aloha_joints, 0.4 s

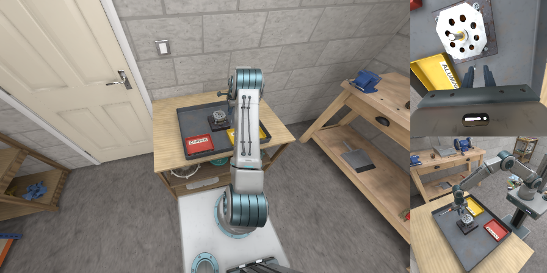R joints 15 54 -3 72 4 55 79, 666 -184 102, -1 1 -100, 99 -13 -1, 22. Torso joints 552. Base. Camera -3 134 756, 60 -13 -79, -21 -98 0
[0.263, 0.935, -0.058, 1.258, 0.062, 0.958, 1.373, 0.20, 0.552, 0.000, 0.000, 0.000]

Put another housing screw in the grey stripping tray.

[0.295, 0.933, 0.085, 1.164, -0.070, 1.055, 0.839, 0.20, 0.552, 0.000, 0.000, 0.000]
